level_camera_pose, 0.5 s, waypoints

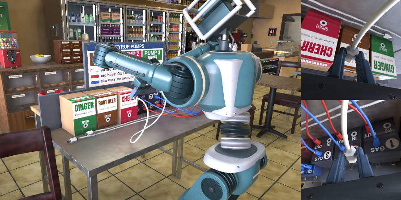R 68 336 1442, -18 79 58, -87 16 -48, 21. L -83 317 1212, -50 79 34, -59 -3 -81, 20. Base. Camera 1326, 0 27 96, 100 -2 0
R517584611482579558413516452021 L479579553450579534441497419020 B500500500

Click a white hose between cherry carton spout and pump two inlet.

R517603624473580554425518436000 L484602572460582541430501429000
